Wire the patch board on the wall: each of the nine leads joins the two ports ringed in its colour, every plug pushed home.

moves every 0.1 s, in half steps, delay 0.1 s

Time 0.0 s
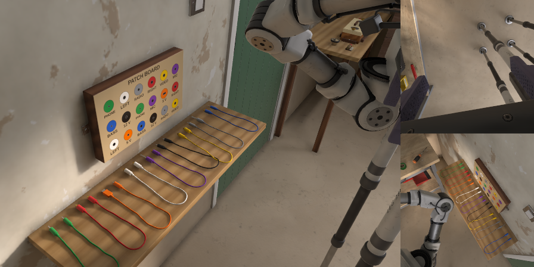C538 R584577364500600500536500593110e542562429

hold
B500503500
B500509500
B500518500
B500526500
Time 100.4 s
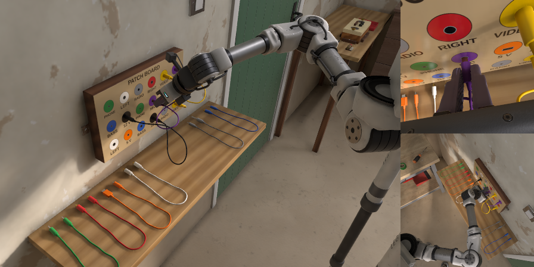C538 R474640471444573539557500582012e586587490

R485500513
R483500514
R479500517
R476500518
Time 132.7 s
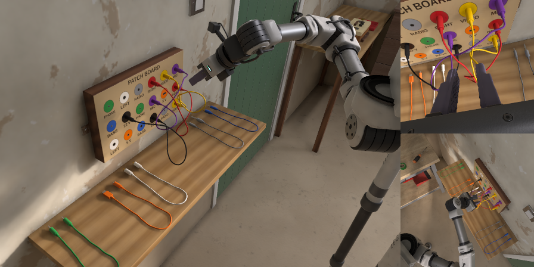C538 R502614460444572540558500582024e607588493

R457516406
R455526411501498503500e398484473
R453536415e398494469
R451546420e399498462
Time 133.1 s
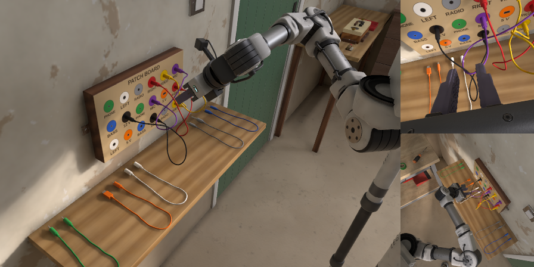C538 R493619440443571540557500582024e586581488

R450554426502500501500e403508462
R450560435
R452570443
R452578451
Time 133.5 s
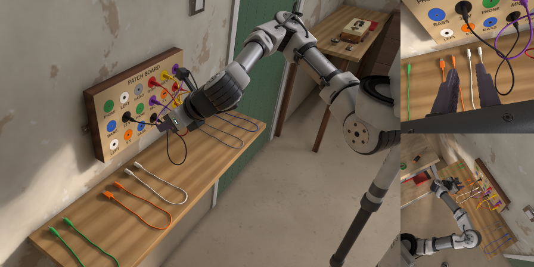C538 R481631424443571541558500582024e564582479

R451584462499498502500
R454588475
R458592487
R457594498e467556485
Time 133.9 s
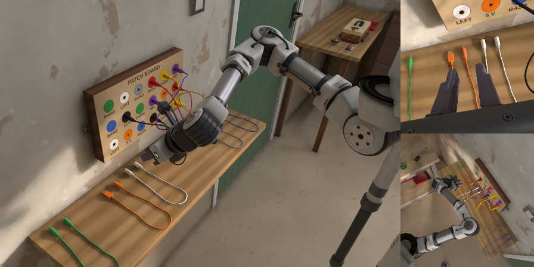C538 R471650417442571541557500582024e550590471

R456594509e475560488
R457592518e482554492
R453586527e487552494
R448580536499498502500
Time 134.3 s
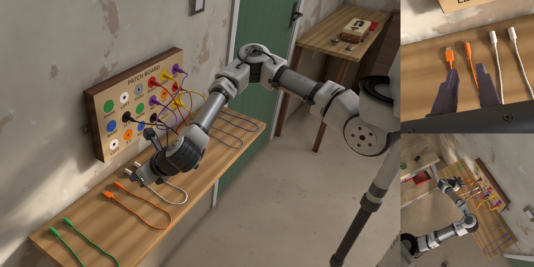C538 R461670419442571541557500582024e543602468

R449568538
R455548536500498500500
R468528527500498500500
R484512515
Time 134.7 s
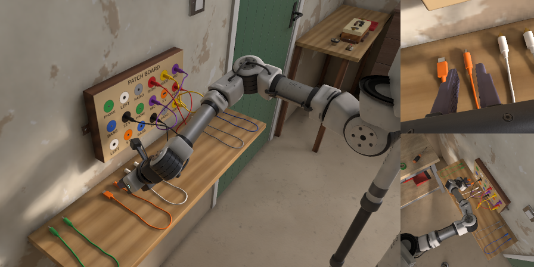C538 R451684427441570540557500582024e542611467

hold
hold
hold
R490514507499500497503
R481528513499502497500
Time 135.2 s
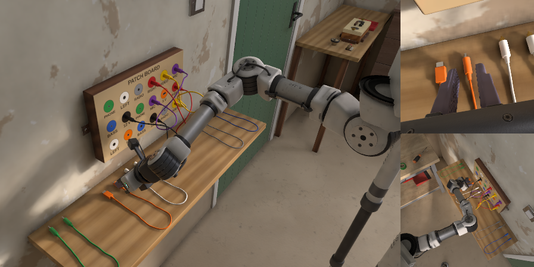C538 R450685428441570540556501583024e542612467

R482530511
R489524506
R495514502501500498500
hold
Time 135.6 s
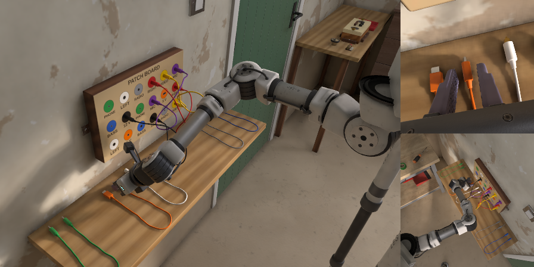C538 R446690430442571540557500582027e540615465

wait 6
R499502502
hold
hold
R499502502500500500473
hold
hold
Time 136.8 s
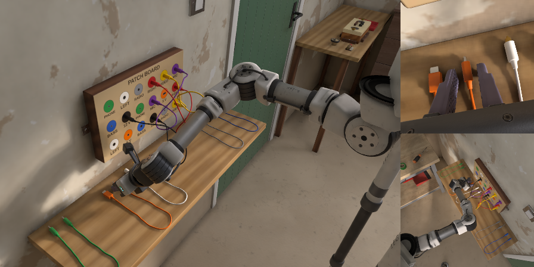C538 R446691430443572540557500582027e540615465

hold
hold
R499502502
hold
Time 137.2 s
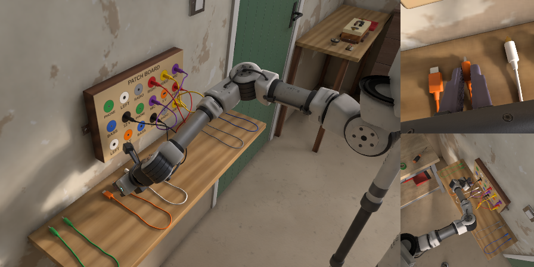C538 R446691430443572540557500582011e540615465

hold
R501498498
R503488497
R508476493
R513470491
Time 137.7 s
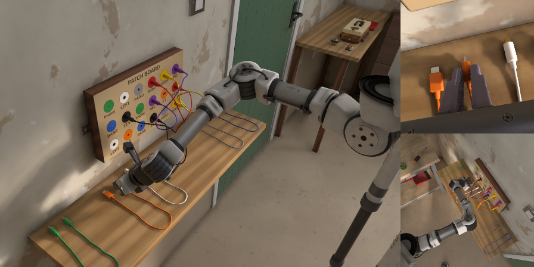C538 R446689430443572540557500582011e540615465

R516472490
R514478489
R510488492
hold
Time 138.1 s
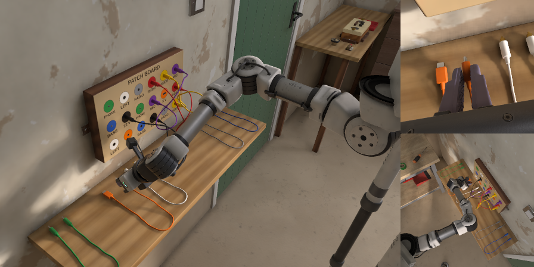C538 R450684427443572540557500582011e541611466

hold
R500500500
hold
R503488499
R509468495
R517446497e512474512
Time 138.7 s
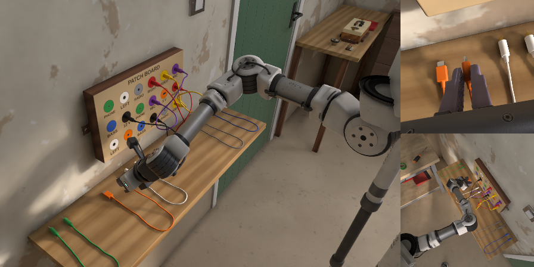C538 R450683427443572540557500582011e541610466

R523428502498502499500e520464518
R527422513e530454525
R530424527502502501500e536456527
R528434544e548456535
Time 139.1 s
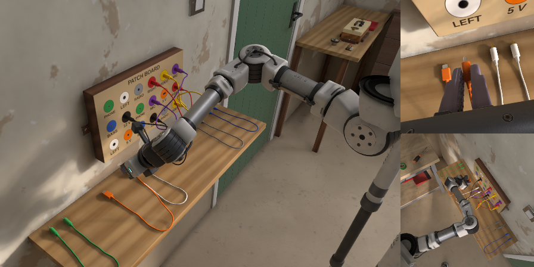C538 R455668428443572540557500582011e546602470

R524450562501500503500e555466538
R516468567
R508482559
R501492540502500501500
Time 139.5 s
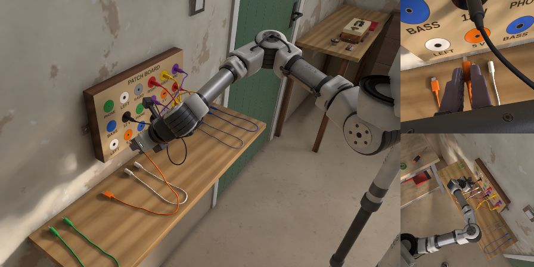C538 R460657440442571540557500582011e557595478

R499498517
hold
hold
R500500500
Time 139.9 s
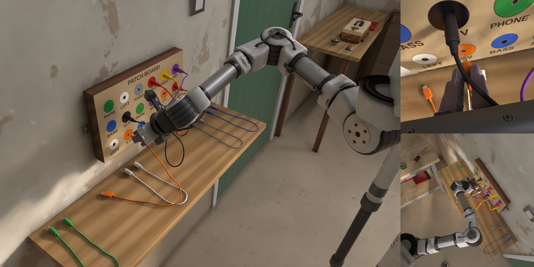C538 R460656445442570541557500582011e560594480

R499500502
R497502503
R493502506
R490502507
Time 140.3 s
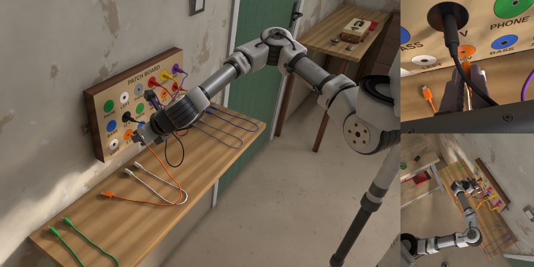C538 R460656445442570541557500582011e560594480

R490502507
R490500507
R490500507
R490500508
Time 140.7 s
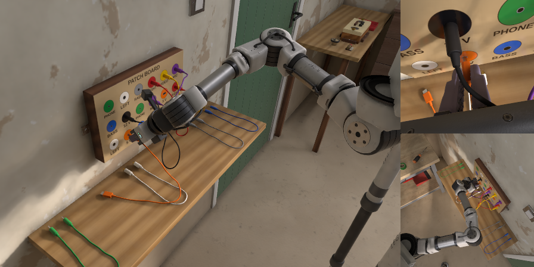C538 R458656446442570541557500582011e559594480

R490500508
R489500510
R485500513
R483500514
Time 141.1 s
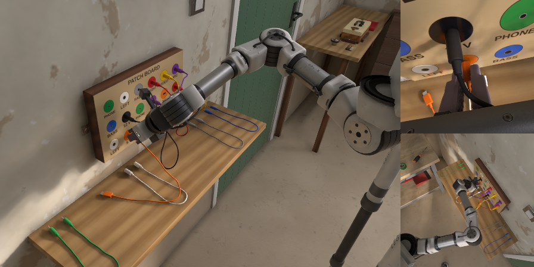C538 R457656447442571540557500582011e559595479

R483500514
R479500517
R497504501500500500500
R497502503501500503500
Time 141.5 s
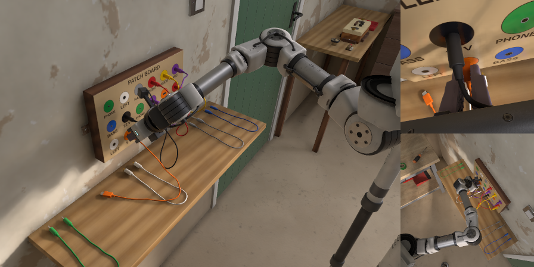C538 R456656447443572540557500582011e558595479

hold
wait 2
R497502503
R500502500500500500500
hold
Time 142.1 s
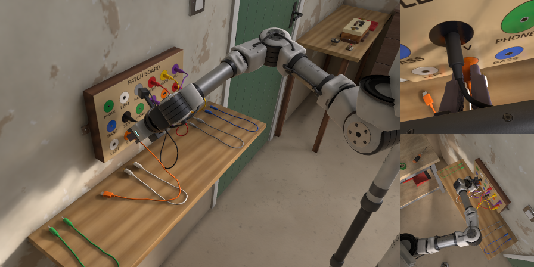C538 R456656447443572540557500582011e559594479

hold
hold
hold
R500502500500500500522
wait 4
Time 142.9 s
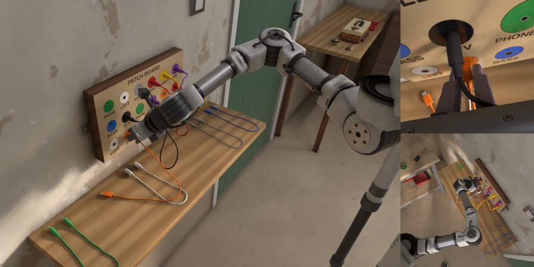C538 R456656447443571540557500582024e559594479

hold
R506488492501500503500
R520476476
R528476449501498503500
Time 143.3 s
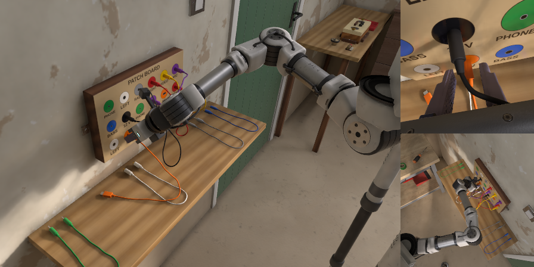C538 R457655446442571540557500582033e559594479

R524488419501494503500
R508514405502492501500
R492544408502494501500
R477568421500496500500
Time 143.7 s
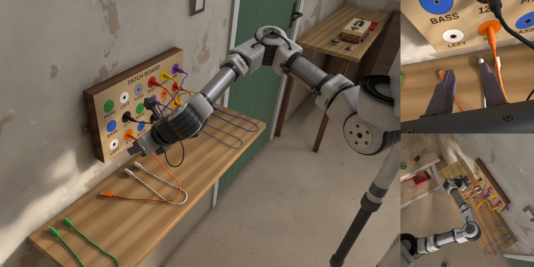C538 R461655429439569539554500584033e554592475

R467580438500496500500
R457586458500500500500
R450590479500504500500e454566457
R450580495499506502500e466562464
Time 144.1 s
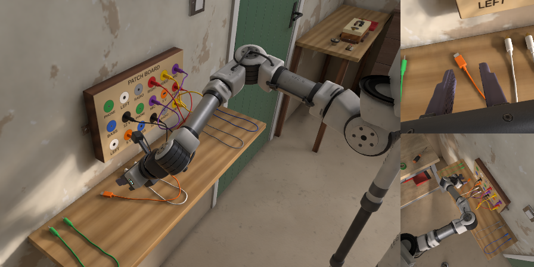C538 R453673417439569539553500585033e541602465

R457562507499506502500e477544474
R471536511500504500500e488528483
R488514508e496512494
R497502501
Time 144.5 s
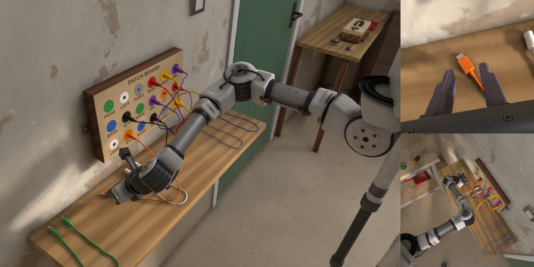C538 R445685418441569541557500582033e535613459

hold
R500500500
R494504504500494500500
R485512509499484497500
R481520513497476497500
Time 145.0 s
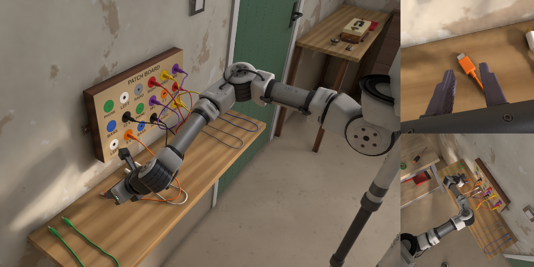C538 R444685418440569540555500584033e535613459

R482522511497474497500
R485522509497478497500
R489520506499486497500
R494514504500492500500
